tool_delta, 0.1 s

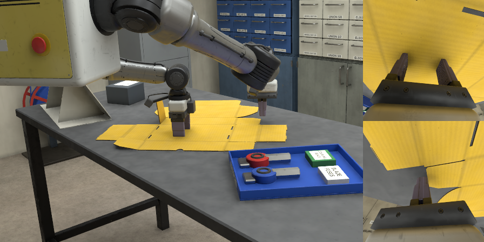R 241 444 1556, 0 100 0, -97 0 23, 0. L -32 469 1497, 0 100 0, 23 0 97, 66. Base. Camera 484, -2 28 96, 100 7 0

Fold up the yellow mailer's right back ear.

R501501501 L501499506500500500499 B500500500
